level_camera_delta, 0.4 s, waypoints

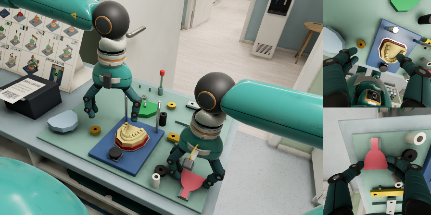R 107 442 333, -2 100 0, -91 -2 42, 51, tips 0 -38 145, 12 28 146, -12 32 146. L -93 373 463, -2 100 0, 99 2 -12, 90, tips 0 54 146, 12 -52 146, -12 -52 147. Base. Camera 467, 5 60 80, 100 -8 0

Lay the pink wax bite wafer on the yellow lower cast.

R461461532500500500485t500507499i500496499m500495499 L402505522501426500501t500500500i500500500m500500500 B500500500
